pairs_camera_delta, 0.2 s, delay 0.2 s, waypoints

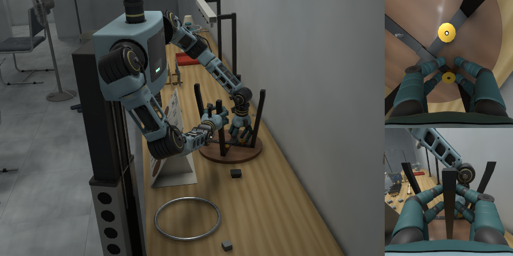R 111 -66 1812, 36 -44 82, 93 12 -34, 15, tips 19 -15 129, 19 16 130, -19 16 130, -19 -15 130. L 222 50 2021, 1 85 53, 93 -21 30, 13, tips 19 17 130, 19 -13 130, -19 -19 131, -19 20 131. Base. Camera 1025, -5 -89 -46

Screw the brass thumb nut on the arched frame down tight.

R: position x=-1 y=+0 z=+0 rotation rx=+0.2 ry=+0.6 rz=+0.1 grip=-15 thumb thumb_x=+0 thumb_y=+9 thumb_z=-4 index index_x=+0 index_y=-17 index_z=-7 middle middle_x=+0 middle_y=-17 middle_z=-7 ring ring_x=+0 ring_y=+15 ring_z=-7 | L: position x=-8 y=+3 z=-4 rotation rx=-1.5 ry=-25.6 rz=-13.1 grip=+10 thumb thumb_x=+0 thumb_y=+3 thumb_z=+1 index index_x=+0 index_y=-7 index_z=+2 middle middle_x=+0 middle_y=-1 middle_z=+0 ring ring_x=+0 ring_y=+0 ring_z=+0 | base forward=+0 left=+0 turn_left=+0.0
